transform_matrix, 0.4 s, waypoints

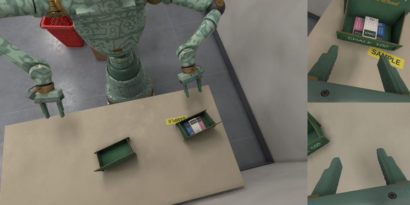R 523 -329 218, 70 -9 -71, -14 -99 -2, 57. L 524 357 162, 68 16 -71, 22 -98 0, 65. Base. Camera 844 59 1010, -34 9 -94, 21 98 1
right matrix: 0.704 -0.139 0.697 0.523 -0.111 -0.990 -0.085 -0.329 0.702 -0.018 -0.712 0.218; gripper: 0.057
left matrix: 0.697 0.221 0.683 0.524 0.157 -0.975 0.155 0.357 0.700 -0.001 -0.714 0.162; gripper: 0.065
base: 0.000 0.000 0.000

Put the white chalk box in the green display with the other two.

right matrix: 0.704 -0.140 0.696 0.523 -0.112 -0.990 -0.086 -0.329 0.701 -0.017 -0.713 0.218
left matrix: 0.701 0.221 0.678 0.516 0.158 -0.975 0.155 0.357 0.696 -0.002 -0.718 0.164
